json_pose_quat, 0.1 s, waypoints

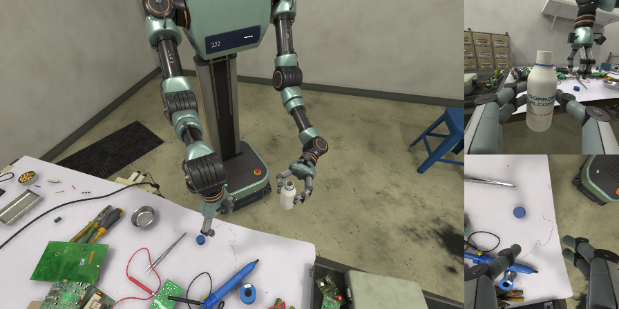R 628 -304 104, -1 2 -100, -58 81 2, 65, tips 0 -41 145, 12 41 147, -12 41 146. L 646 -73 107, 50 -86 0, -86 -50 0, 36, tips 0 26 145, 12 -27 146, -12 -27 147. Camera 920 -360 688, -64 25 -72, 42 90 -6
{"right": {"position": [0.628, -0.304, 0.104], "rotation": [0.000, -0.304, 0.952, 0.010], "gripper": 0.065, "thumb": [0.000, -0.041, 0.145], "index": [0.012, 0.041, 0.147], "middle": [-0.012, 0.041, 0.146]}, "left": {"position": [0.646, -0.073, 0.107], "rotation": [0.351, 0.614, -0.354, 0.612], "gripper": 0.036, "thumb": [0.000, 0.026, 0.145], "index": [0.012, -0.027, 0.146], "middle": [-0.012, -0.027, 0.147]}}

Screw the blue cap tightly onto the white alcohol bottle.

{"right": {"position": [0.619, -0.375, 0.056], "rotation": [-0.002, -0.396, 0.918, 0.003], "thumb": [0.000, -0.042, 0.145], "index": [0.012, 0.041, 0.146]}, "left": {"position": [0.646, -0.073, 0.108], "gripper": 0.022, "thumb": [0.000, 0.002, 0.135], "index": [0.012, -0.006, 0.139], "middle": [-0.012, -0.005, 0.140]}}
